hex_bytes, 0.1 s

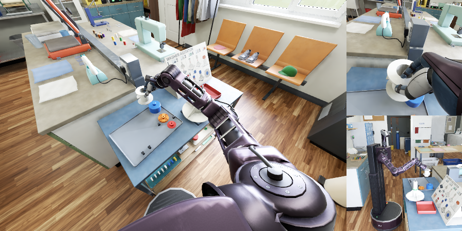R -144 394 456, -52 84 -18, -34 -1 94, 5, tips 13 27 104, 13 52 105, 5 37 54, -8 34 49, -18 33 44. Base. Head -22 51. Camera 1422, 0 78 62, 100 0 0

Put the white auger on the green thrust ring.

86D7F46947DC82C818FFF800800800800800800800800800800800800800800800800800800800800
